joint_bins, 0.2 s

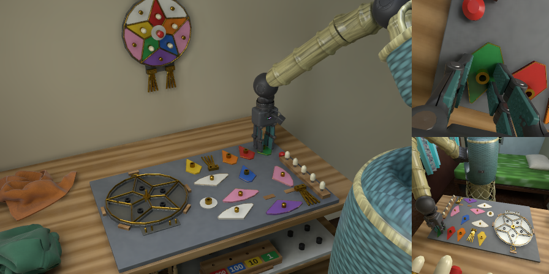R joints 135 22 15 96 -36 -48 31, 791 -286 817, -1 1 -100, 17 99 1, 33. Torso joints 487. Camera -221 667 1626, 72 -49 -49, -58 -81 -3

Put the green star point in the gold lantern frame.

128 128 128 128 128 128 128 5 128
